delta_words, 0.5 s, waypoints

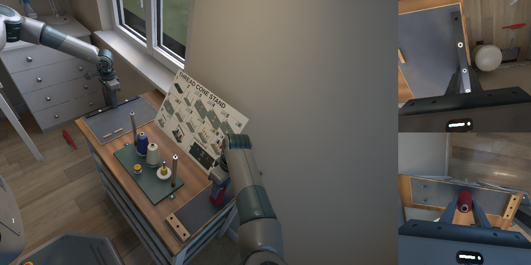R 166 714 395, 0 100 0, -73 0 -68, 45. L -357 776 891, 0 100 0, -68 0 73, 22. Base. Camera 798, 9 72 69, 99 -13 0

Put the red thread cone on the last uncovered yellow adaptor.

R left 124 up 97 away 110 tipaway 0 close 10 L right 0 tipaway 0 close 22 B500500500
